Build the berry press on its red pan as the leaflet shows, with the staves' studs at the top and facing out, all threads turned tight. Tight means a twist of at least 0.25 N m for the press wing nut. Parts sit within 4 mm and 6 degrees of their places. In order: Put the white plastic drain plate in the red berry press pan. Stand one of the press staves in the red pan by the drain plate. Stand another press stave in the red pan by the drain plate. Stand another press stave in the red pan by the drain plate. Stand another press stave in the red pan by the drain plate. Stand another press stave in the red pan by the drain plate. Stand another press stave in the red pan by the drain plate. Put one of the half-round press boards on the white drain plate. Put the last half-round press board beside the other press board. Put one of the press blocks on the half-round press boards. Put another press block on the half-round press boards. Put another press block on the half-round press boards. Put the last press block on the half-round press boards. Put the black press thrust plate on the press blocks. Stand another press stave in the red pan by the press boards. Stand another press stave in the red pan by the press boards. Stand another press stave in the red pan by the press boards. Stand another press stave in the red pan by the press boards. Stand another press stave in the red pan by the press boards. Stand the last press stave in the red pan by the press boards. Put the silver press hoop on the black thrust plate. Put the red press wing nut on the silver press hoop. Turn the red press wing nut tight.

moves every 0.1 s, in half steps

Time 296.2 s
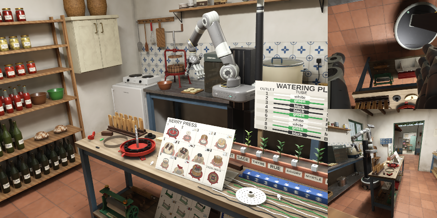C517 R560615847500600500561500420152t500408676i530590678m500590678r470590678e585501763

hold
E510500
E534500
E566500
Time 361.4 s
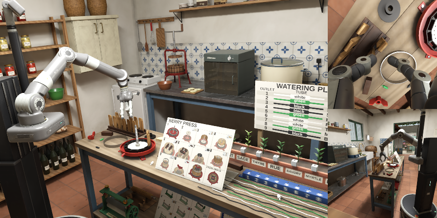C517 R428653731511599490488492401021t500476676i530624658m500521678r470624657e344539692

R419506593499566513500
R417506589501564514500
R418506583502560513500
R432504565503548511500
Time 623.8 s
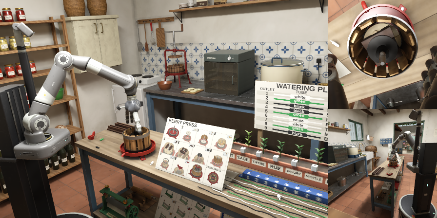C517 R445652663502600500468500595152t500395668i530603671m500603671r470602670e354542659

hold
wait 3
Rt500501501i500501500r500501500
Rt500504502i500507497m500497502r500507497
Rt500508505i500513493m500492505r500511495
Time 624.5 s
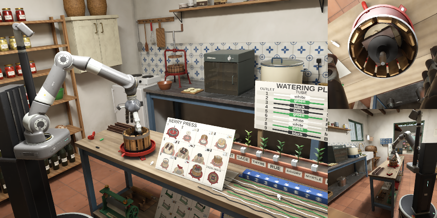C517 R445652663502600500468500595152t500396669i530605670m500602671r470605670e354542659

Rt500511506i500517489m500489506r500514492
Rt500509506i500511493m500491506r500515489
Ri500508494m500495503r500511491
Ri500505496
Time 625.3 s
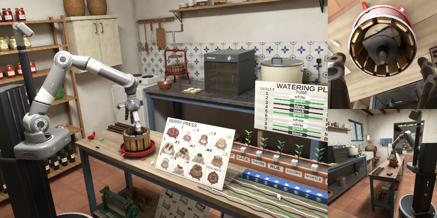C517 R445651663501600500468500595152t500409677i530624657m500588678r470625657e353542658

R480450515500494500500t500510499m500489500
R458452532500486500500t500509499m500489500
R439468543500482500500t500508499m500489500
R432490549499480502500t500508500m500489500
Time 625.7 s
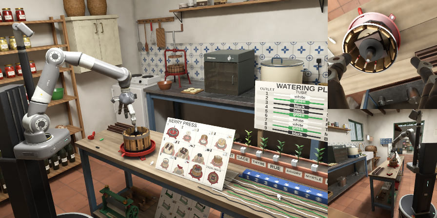C517 R436641669502600501459500591126t500422676i530624657m500572678r470625657e344536654

R426508553499476502500t500507500m500489500e456482496
R419520560499474502500t500507500m500489500
R412526566499474502500t500507500m500489500
R409528567499472502500t500508500m500489500
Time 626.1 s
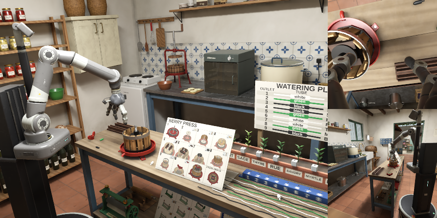C517 R416646684501600500440501580102t500431676i530624657m500557678r470625657e334532653

R406528568502470501500t500508500m500488500
R405528567502470501500t500509500m500488500
R405526567499472502500t500509500m500488500
R406528570499472502500t500509500m500488500e472498509
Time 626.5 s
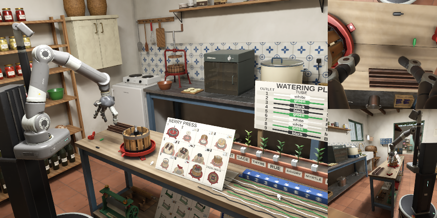C517 R395652700501600500423501564079t500441676i530624657m500543678r470625657e327530651

R406528570502470501500t500509500m500490500e475500513
R405528567502470501500t500509500m500495500
R407528566499472502500t500510500m500496500
R406528568499472502500t500511500
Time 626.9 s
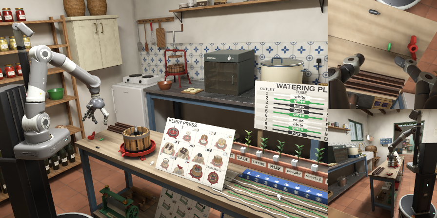C517 R374659715501600500411501545061t500451676i530624657m500536678r470625657e322530655

R410526565502472501500t500512500
R420524557502474501500t500501499m500498499
R432530549501478503500t500506498i500497502m500489497r500497503e485512533
R444540543501482503500t500504500i500500499m500501500r500499500
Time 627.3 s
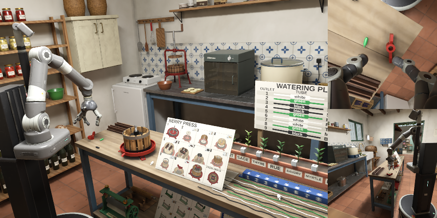C517 R357666728500600500404500528047t500459675i530623658m500529677r470624658e319532661

R458544530502488501500t500505499i500500501m500496499r500499501
R477544516502494501500t500511498i500497503m500490497r500497503
R490534507502496501500t500502500i500501499m500504501r500504496
R497516501i500502499m500507502r500503497
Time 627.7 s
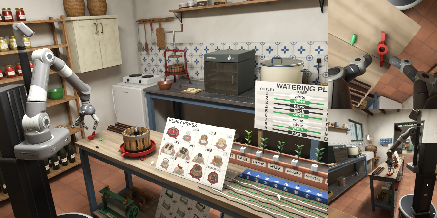C517 R352674731500600500403500523036t500466675i530622659m500525676r470622660e319536669

hold
hold
hold
R500524500500502500500
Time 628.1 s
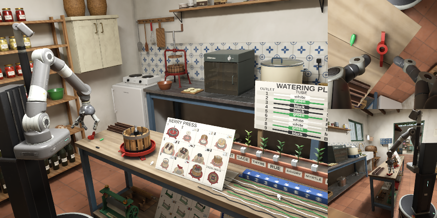C517 R352674731500600500403500523047t500463675i530625657m500534678r470624657e319536668

R501548498
R503560499500502500500
R502558501
R500550500e504522535
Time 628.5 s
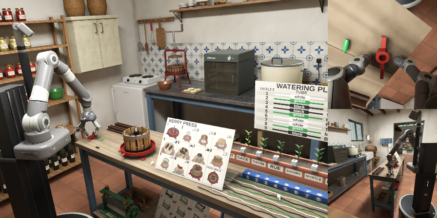C517 R353688731500600500403500525047t500463676i530625657m500534678r470624657e322541676

R500538500
R500520500
R501506498
hold
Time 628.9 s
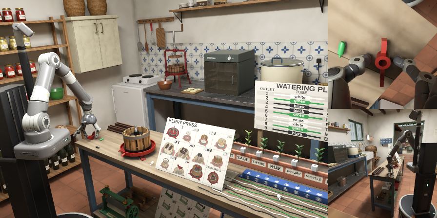C517 R353692731500600500403500524047t500463676i530625657m500534678r470624657e322543680

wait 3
Rt500504500m500495500
hold
Rt500504500m500495500
Rt500504500m500495500
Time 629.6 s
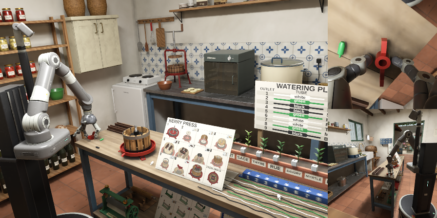C517 R353691731500600500403500524039t500467675i530625657m500530678r470624657e323543680

Rt500504500m500495500
Rt500504500m500495500
Rt500504501m500495500
Rt500504501m500500499
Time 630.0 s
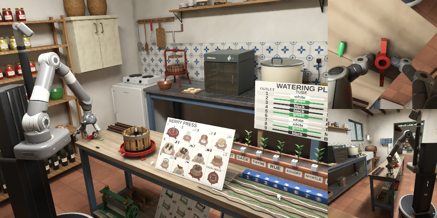C517 R352691731500600500403500524031t500471676i530625657m500525679r470624657e322543680

Rt500504500m500501499
Rt500504499m500492498
Rt500513495i500496503m500476492r500495505
Rt500522490i500493506m500463484r500493506
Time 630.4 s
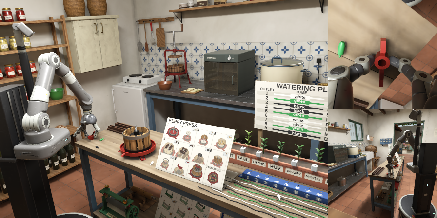C517 R352692731500600500403500524026t500474676i530622659m500523678r470622659e323543680

Rt500526489i500493506m500461481r500493506
Ri500492506r500492506
R500486500i500492506m500461481r500492506
R500462500i500492506r500492506
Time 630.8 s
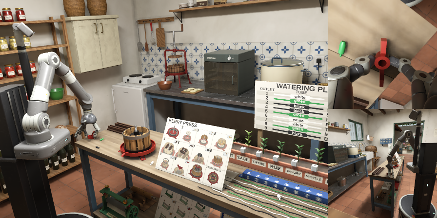C517 R353689731500600500403500524025t500475675i530613666m500523677r470613667e322543679

R505448493500502500500i500492505r500492505
R515448487500504500500i500492505r500492505
R529456478500506500500i500493504
R542466470500508500500i500492504r500494503
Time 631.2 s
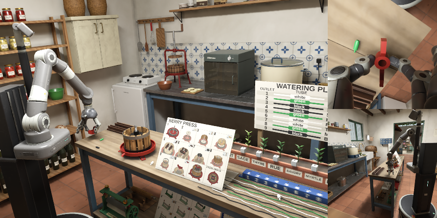C517 R357679727500600501404500528025t500475675i530604672m500523677r470604672e322537671

R558468458498512499500
R576460446498516499500i500494503r500496502
R587454436499518502500i500495502r500495502e515484461
R592452429499518502500e514486463
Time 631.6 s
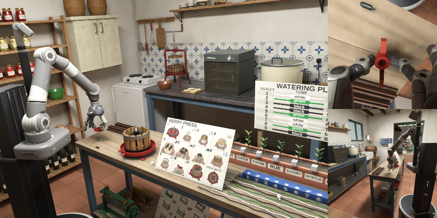C517 R375670715499600501408499539025t500475675i530596676m500523677r470598675e325534663

R593452432500518500500e515488465
R596452431498520499500r500497501
R596450431498520499500
R596450431498520499500
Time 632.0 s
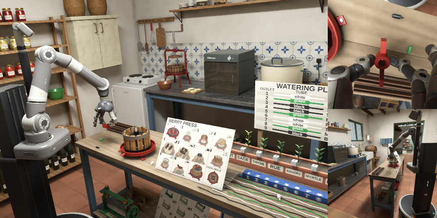C517 R396659699500600501415499553025t500475675i530595676m500523677r470594676e329532655

R594452430498518499500
R594452430500518500500
R596452431500520500500e528506497
R596452431498520499500e529510504
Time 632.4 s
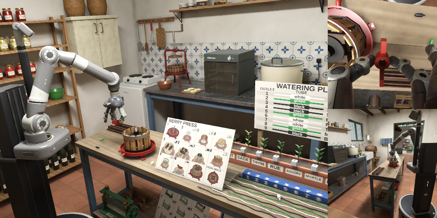C517 R417649683499600501424499565025t500475675i530595676m500523677r470594676e335532652

R593452432498520499500e536512503
R594452430499520497500e540514503
R585456437499516497500
R568466451500512500500
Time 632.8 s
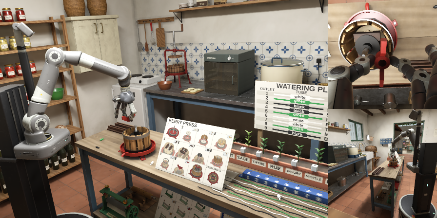C517 R437639669500600500433499574025t500475675i530595676m500523677r470594676e344535653

R551476464500510500500
R542488470499510497500
R529504478
R516522489500502500500
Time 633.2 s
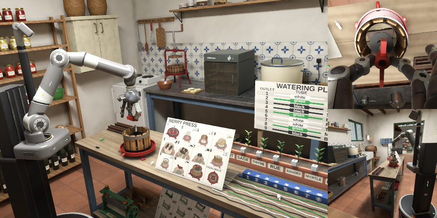C517 R444637663500600500437500578025t500475675i530595676m500523677r470594676e351538653

R504526495500502500500
R501512498
hold
hold
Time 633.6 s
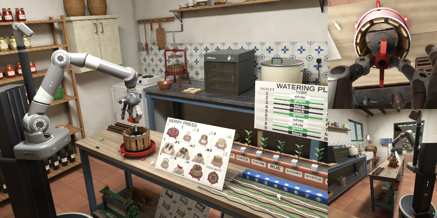C517 R445641663500600500438500578025t500475675i530595676m500523677r470594676e352539654

hold
R498512499504500502500
R498522499505500502500
R500524500
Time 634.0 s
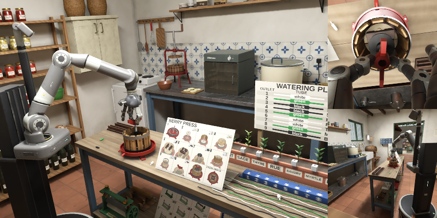C517 R445644663499600502438497578025t500475675i530595676m500523677r470594676e353540653

R500522500
R497522501e507508510
R498524499e506508511
R500522500
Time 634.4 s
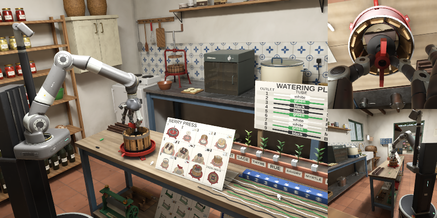C517 R445650663499600502438497578025t500475675i530595676m500523677r470594676e355541655

R501516498
R499508497
hold
R500502500
hold
R500502500501502503500
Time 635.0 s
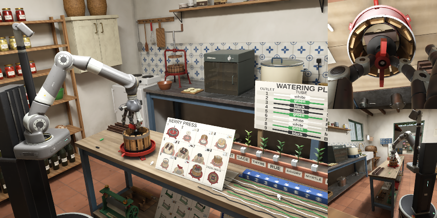C517 R445651663499600503438497578025t500475675i530595676m500523677r470594676e355542655

R500502500501516503500
R500502500500534500500
R498502499500556500500
R500502500500574500500t500524490i500499500m500460480e491506525
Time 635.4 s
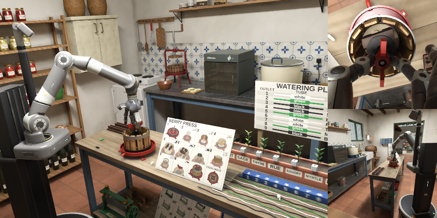C517 R445651663499600503460497592025t500475675i530595676m500523677r470594676e355542657

R500502500500582500500
R500502500500586500500
R500502500500588500500e490510533
R500502500500588500500
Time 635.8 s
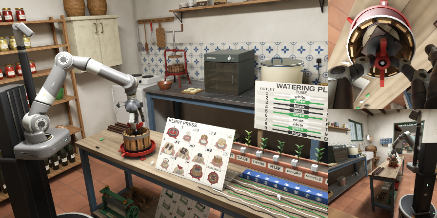C517 R445651663501600503516497599025t500475675i530594676m500523677r470594676e353544663

R500502500500584500500
R500502500500576500500e494516534
R500502500500556500500
R500502500500536500500
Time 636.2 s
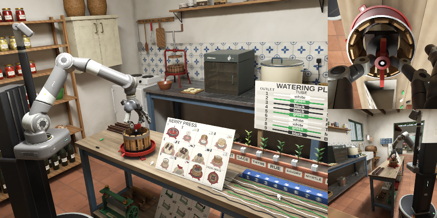C517 R445651663503600502573497569025t500475675i530594676m500523677r470594676e351547670

R501502498500518500500
R501502498500506500500
hold
hold
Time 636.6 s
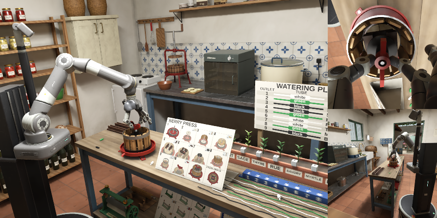C517 R445652663503600502579497562025t500475675i530594676m500523677r470594676e351547671

Rt500514495m500468488
Rt500500504i500499501m500492500r500499501
Rt500468509i500498502m500525508r500498502
Rt500443504i500497502m500550505r500497502
R498504499t500442497m500555500r500497501
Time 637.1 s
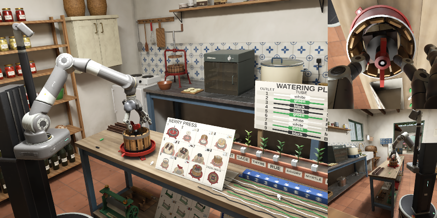C517 R445652663503600502579497562072t500449684i530593677m500545685r470593678e351547671

Rt500458492m500535496
Rm500524493r500499500
Ri500499500m500515495
Rm500510497
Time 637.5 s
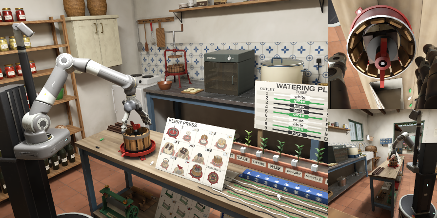C517 R445652663503600502578497562152t500410677i530591678m500586679r470591678e351547671

R507492514499500502500
R520480539498500505500
R527480558e519528526
R525492561
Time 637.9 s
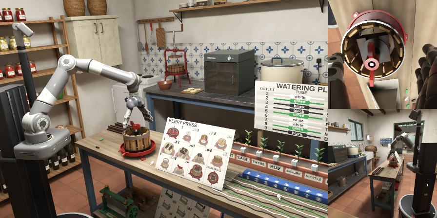C517 R448649670500600500578500562152t500407676i530590678m500590678r470591678e354551674

R523498561
R525500557500500500500
R535500555
R547502551
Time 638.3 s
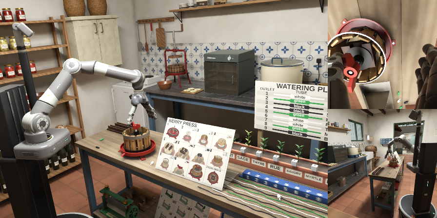C517 R455648683500600500578500562152t500407675i530590678m500590678r470591678e359558678

R562502534
R571502507e562552494
R568500480e558544482
R557502455e548528471
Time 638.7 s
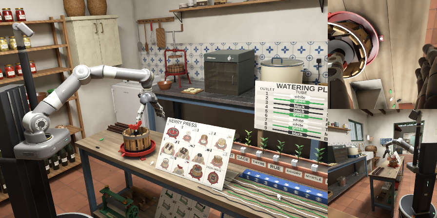C517 R469649686499600499578501562152t500407675i530590678m500590678r470591678e372569677

R535500437e528506471
R508500427t500501501e506484476
R481498430e482464486
R455500443
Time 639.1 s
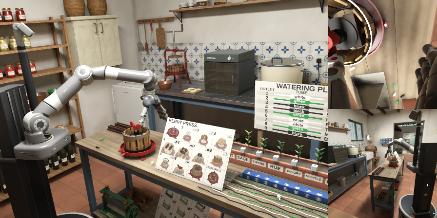C517 R472649672500600500579500562152t500409677i530590678m500590678r470591678e374566672

R438500466
R430500491t500498499
R433500518
R441500544t500498498
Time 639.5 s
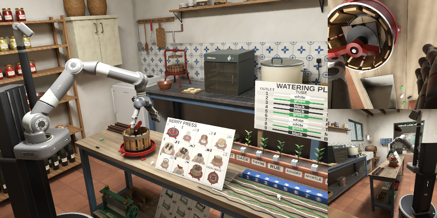C517 R457649669501600501578499562152t500409677i530590678m500590678r470591678e361555673

R464500563e467498529
R490502572t500498499e490518533
R519504570e515532524
R545502557e539544515
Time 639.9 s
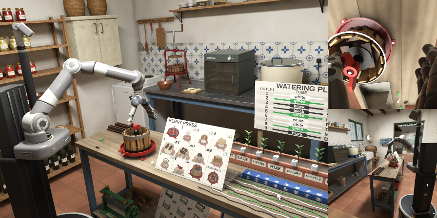C517 R454649682500600500578500562152t500406675i530590678m500590678r470591678e358558679

R562502534e555550505
R570502509t500503501e563550491
R568502480e560542478
R558500453t500503501
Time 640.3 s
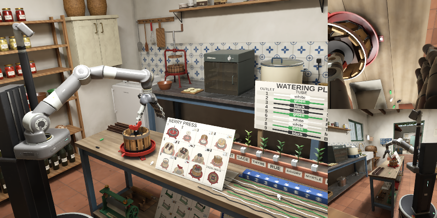C517 R469650686499600499579501562152t500406675i530590678m500590678r470591678e371569678

R535500435t500502501
R508500427
R481498430
R457498444
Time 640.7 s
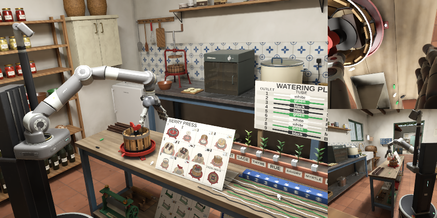C517 R471650672500600501578500562152t500409677i530590678m500590678r470591678e374566672

R439500464e448452508
R428500490t500498499e441456515
R432500520e444464517
R443500545t500497499e452478520
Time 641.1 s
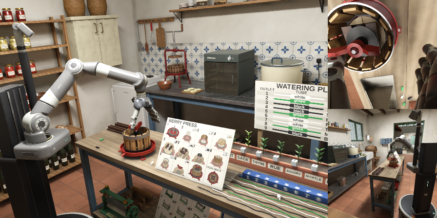C517 R459650668501600501578499562152t500409677i530590678m500590678r470591678e361556674

R466502562t500497499e469496526
R490502572e491514526
R518502569e516530523
R545502557e537544516
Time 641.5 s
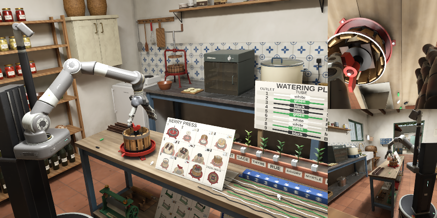C517 R454650682500600500578500562152t500405675i530590678m500590678r470591678e359558679

R562502534e555550505
R571502507t500502501e564550489
R568502480t500503501e561542477
R557502455e549526469
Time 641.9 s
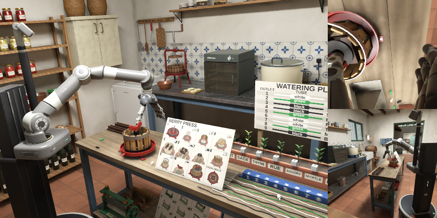C517 R467651687499600499578501562152t500405675i530590678m500590678r470591678e372569677

R535500437t500503501e528506471
R511498426e506484476
R481498430
R455500443t500499500
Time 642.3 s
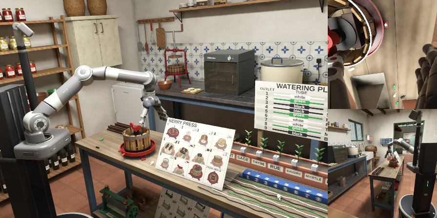C517 R473651673500600500578500562152t500409676i530590678m500590678r470591678e374567672

R455500463
R477500483
Rt500498499
hold
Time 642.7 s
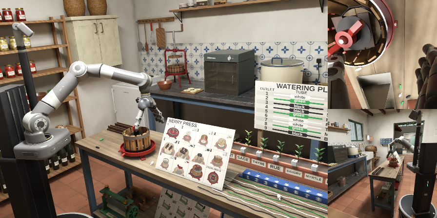C517 R466651667500600501578499562152t500408676i530590678m500590678r470591678e369561672

hold
R471498502
R443500510
R438498527t500498499e448472519
